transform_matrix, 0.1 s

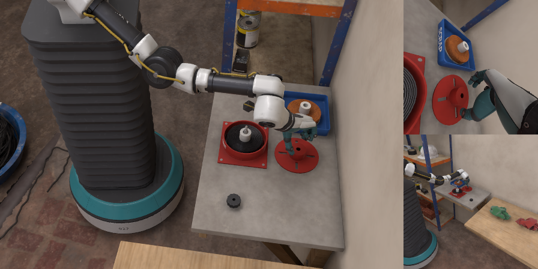R 647 -434 918, 28 -23 -93, 74 66 6, 62, tips 15 8 124, 24 85 125, 6 85 125, -10 41 66, -21 39 60. Base. Camera 319 -1198 1884, 3 64 -77, 100 -3 1
matrix: -0.606 0.745 0.280 0.647 0.713 0.664 -0.225 -0.434 -0.354 0.063 -0.933 0.918; gripper: 0.062; thumb: 0.015 0.008 0.124; index: 0.024 0.085 0.125; middle: 0.006 0.085 0.125; ring: -0.010 0.041 0.066; little: -0.021 0.039 0.060
base: 0.000 0.000 0.000

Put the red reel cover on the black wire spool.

matrix: -0.605 0.745 0.281 0.648 0.713 0.664 -0.225 -0.435 -0.354 0.064 -0.933 0.899; index: 0.025 0.086 0.125; middle: 0.006 0.086 0.125; ring: -0.010 0.041 0.065
